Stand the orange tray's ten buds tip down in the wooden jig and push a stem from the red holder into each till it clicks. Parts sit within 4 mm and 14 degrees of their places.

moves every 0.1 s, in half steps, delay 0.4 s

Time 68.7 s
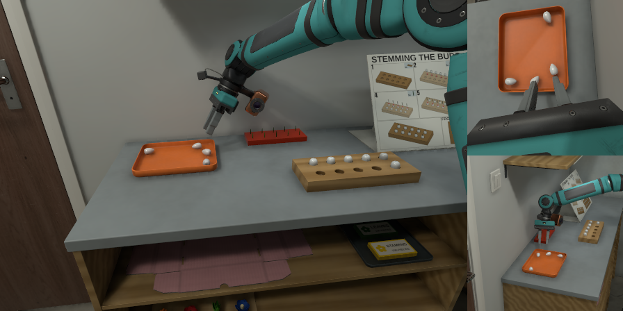C526 R473575449450585486473500596031

hold
hold
R500502500
R500508500
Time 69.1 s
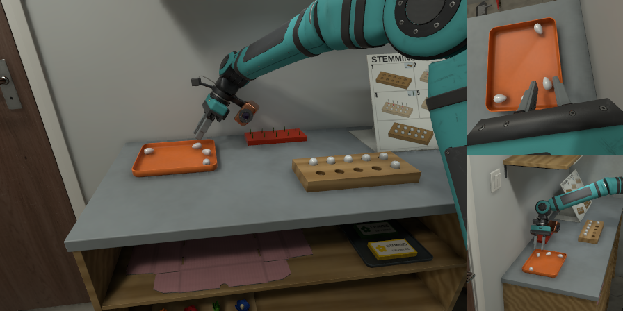C526 R467579452444582487477500597031

R500518500
R502528500
R502534500
R502534500
R500524498500500500500
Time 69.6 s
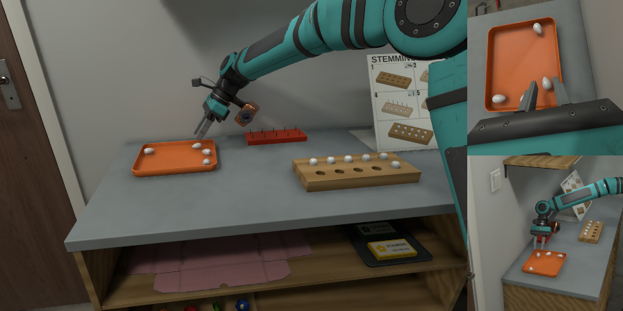C526 R467580452444582487477499597031

R500516498
hold
hold
hold
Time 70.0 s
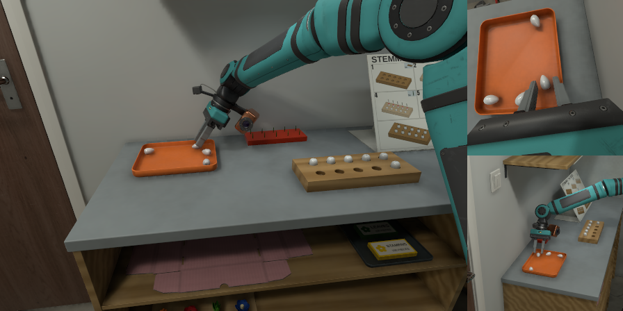C526 R467586452444582487477499597031

R502498498500500500483
hold
hold
hold
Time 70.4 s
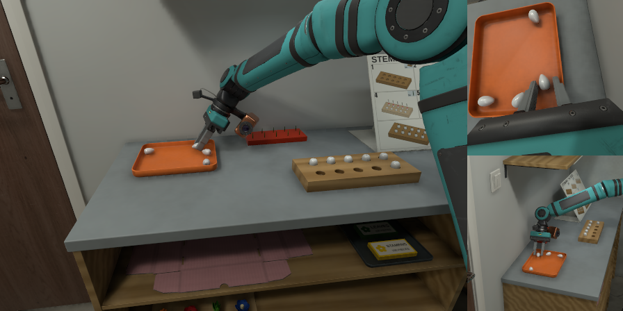C526 R466588452444582487477500597031

hold
hold
R502484500
R504472498
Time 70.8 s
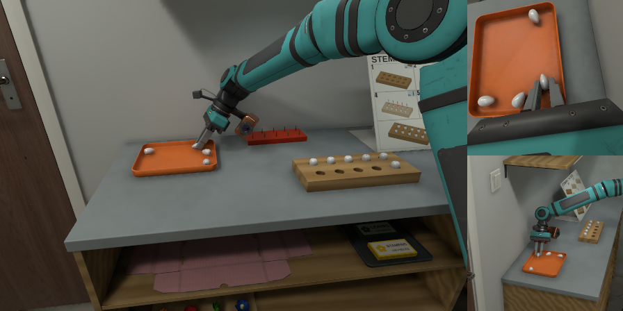C526 R467588452444582487477500597016

R519454490502498496500
R539444483501494492500
R570440470507486481500
R597448458510476471500
R615456450513470463500
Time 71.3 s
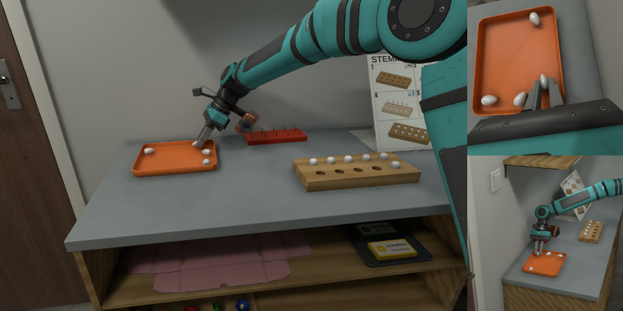C526 R467586452444582487477500597015

R625464447515468459500
R627470448519466457500
R628474446523464456500
R629478445525464455500
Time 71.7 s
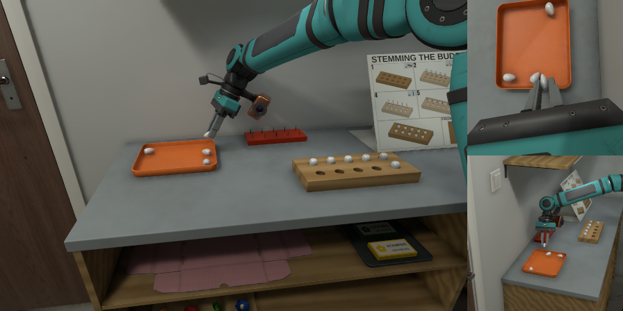C526 R480576446456589486467499594015

R628482445528464456500
R628484447530464458500
R628486446534462461500
R630488446536462462500
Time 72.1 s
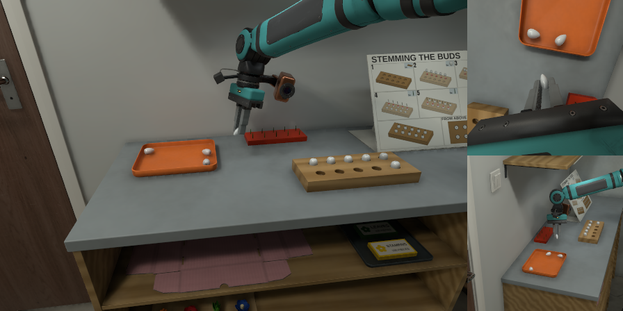C526 R503571437483598491448499585015

R630490444538462465500
R629494444540464466500
R629496445541464469500
R627498446544464472500
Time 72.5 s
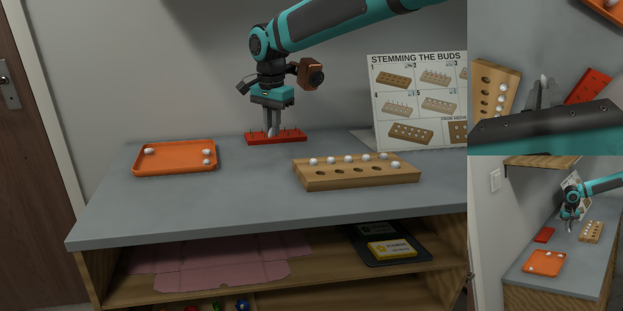C526 R526569428508599510429499571015

R628500445543464474500
R628506444543464478500
R626510446544466480500
R617518447541470486500
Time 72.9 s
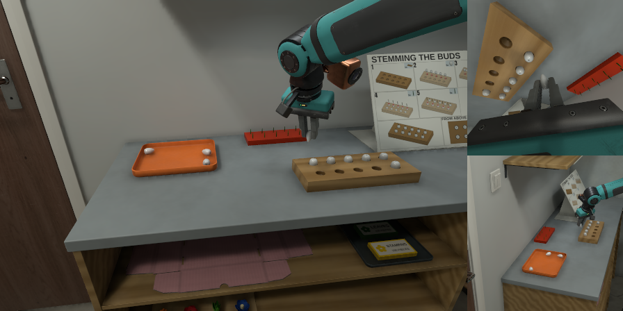C526 R549568418522590537415499553015

R601524454533476489500
R570528466522484493500
R544526479
R520518490
